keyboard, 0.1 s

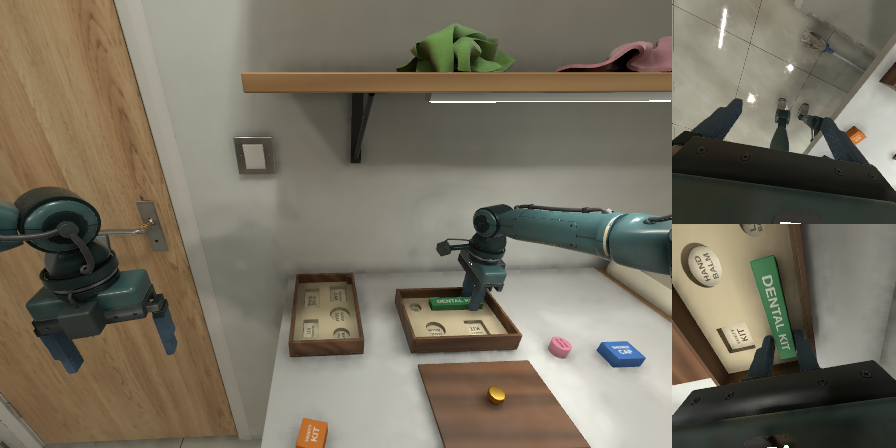R 313 468 515, -1 100 2, -4 -2 100, 29. L -299 347 275, 0 100 -1, 97 0 24, 110. Base. Camera 508, 0 46 89, 100 0 0

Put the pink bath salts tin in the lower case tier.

R> r7 z9
